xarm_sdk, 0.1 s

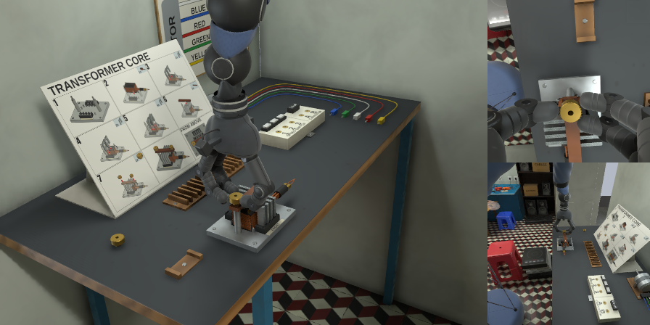R 549 -477 901, -1 0 -100, 41 -91 0, 23, tips 0 -24 158, 15 22 160, -15 22 160. Camera 833 262 1390, -34 -82 -46, -92 40 -5
arm.set_servo_cartesian([549.4, -476.6, 901.2, -179.8, 0.2, 24.4])
arm.set_gripper_position(128)
arm.move_thumb(0.0, -23.6, 158.4)
arm.move_index(15.2, 21.9, 159.6)
arm.move_middle(-15.2, 21.7, 160.0)

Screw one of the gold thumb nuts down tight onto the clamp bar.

arm.set_servo_cartesian([548.3, -477.0, 901.6, -179.5, 0.1, 33.4])
arm.set_gripper_position(129)
arm.move_thumb(0.0, -23.2, 158.4)
arm.move_index(15.2, 22.0, 159.5)
arm.move_middle(-15.2, 21.6, 159.9)
